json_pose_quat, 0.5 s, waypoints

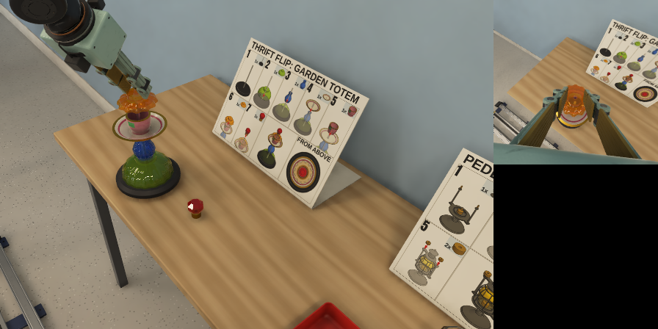R 809 374 279, 57 -4 -82, -7 -100 0, 42. Base. Camera 41 -187 807, 72 26 -64, 35 -94 1
{"arm": {"position": [0.809, 0.374, 0.279], "rotation": [0.009, 0.954, -0.033, 0.297], "gripper": 0.042}, "base": [0.000, 0.000, 0.000]}

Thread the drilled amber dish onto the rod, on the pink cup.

{"arm": {"position": [0.800, 0.372, 0.271], "rotation": [0.011, 0.956, -0.034, 0.292], "gripper": 0.033}}
